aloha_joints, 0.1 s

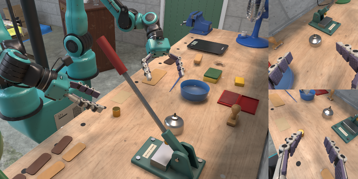R joints 22 -15 132 52 77 104, 393 -115 122, 50 62 -60, 75 -65 -5, 66. L joints 13 3 133 51 63 114, 531 117 137, 60 -57 -57, -66 -75 6, 116. Torso joints 86. Camera 830 -560 554, -46 71 -54, 84 54 0
[0.235, 0.054, 2.322, 0.884, 1.106, 1.993, 1.00, 0.388, -0.253, 2.306, 0.907, 1.342, 1.810, 0.57, 0.086]

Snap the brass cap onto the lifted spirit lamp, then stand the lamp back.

[0.098, 0.178, 2.473, 0.780, 0.972, 2.089, 1.00, 0.278, -0.310, 2.410, 0.866, 1.232, 1.852, 0.57, 0.086]
